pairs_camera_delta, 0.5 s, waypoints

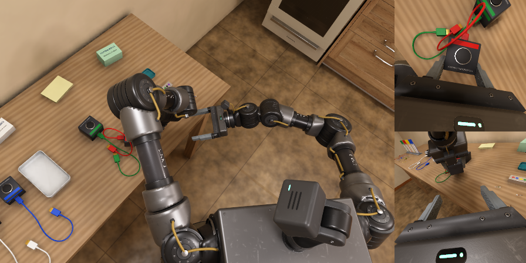R -13 -21 1218, -97 18 13, -11 -90 42, 92. L -221 14 1205, -62 40 68, -12 -90 42, 65. Camera 1172, 15 -43 -89

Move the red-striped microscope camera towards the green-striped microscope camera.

R: position x=+0 y=+0 z=+0 | L: position x=-134 y=+78 z=-72 rotation rx=+0.4 ry=-1.8 rz=-3.0 grip=-10
